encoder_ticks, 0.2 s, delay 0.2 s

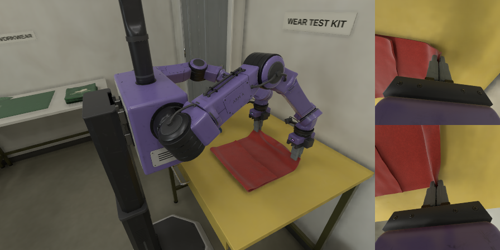R joints 118 -7 -2 74 21 -52 104, 593 -209 899, 0 0 -100, 100 0 0, 7. L joints 91 7 67 58 -52 -85 -18, 597 37 901, 1 1 -100, 100 -1 1, 6. Torso joints 799. Base. Camera -60 -627 1502, 31 79 -53, 91 -40 -8
3395,1971,2025,2890,2286,1458,3226,7,3087,2128,2808,2706,1455,1084,1849,6,799,0,0,2048

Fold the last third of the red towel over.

3491,1965,2034,3017,2278,1523,3199,8,3139,2192,2814,2855,1423,1092,1930,8,799,0,0,2048
